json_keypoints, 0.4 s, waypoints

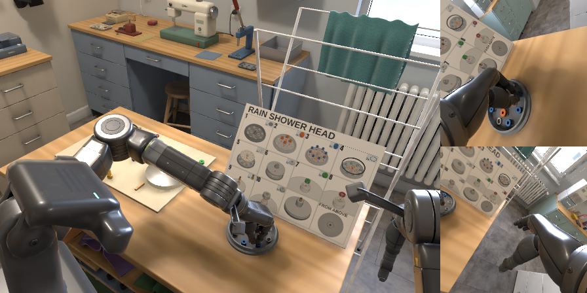R 556 -277 254, 0 0 -100, 97 24 0, 96, tips 15 -12 123, 21 106 124, 4 106 125, -13 107 122, -28 104 102. L 537 5 34, 2 -1 -100, -88 48 -2, 0, tips 14 -39 125, 18 -49 125, 6 -43 71, -10 -41 63, -21 -39 57. Base. Camera 61 -323 748, 57 58 -58, 73 -68 3
{"right": {"points": [556.6, -277.6, 374.4, 500.0, -291.1, 254.5, 612.7, -263.8, 254.3], "thumb": [14.9, -12.0, 123.1], "index": [21.1, 105.6, 124.2], "middle": [4.0, 106.3, 125.3], "ring": [-12.5, 106.7, 121.6], "little": [-28.1, 104.4, 102.2]}, "left": {"points": [535.0, 6.7, 153.9, 528.2, 9.8, 33.7, 545.8, 0.3, 34.1], "thumb": [14.5, -39.2, 125.2], "index": [17.6, -49.5, 125.1], "middle": [6.2, -43.4, 71.3], "ring": [-9.6, -40.9, 63.4], "little": [-21.3, -39.4, 57.2]}, "base": [0.0, 0.0, 0.000]}

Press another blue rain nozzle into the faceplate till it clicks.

{"right": {"points": [558.0, -277.0, 374.2, 501.4, -290.8, 254.3, 614.1, -263.4, 254.1]}, "left": {"points": [536.6, 5.9, 168.1, 520.7, 13.9, 48.2, 551.6, -2.2, 48.1], "thumb": [14.4, -25.0, 124.1], "index": [15.2, -69.3, 126.0], "middle": [6.1, -43.5, 73.5], "ring": [-9.5, -40.8, 65.0], "little": [-21.5, -39.4, 58.7]}, "base": [-0.1, 0.0, 0.000]}
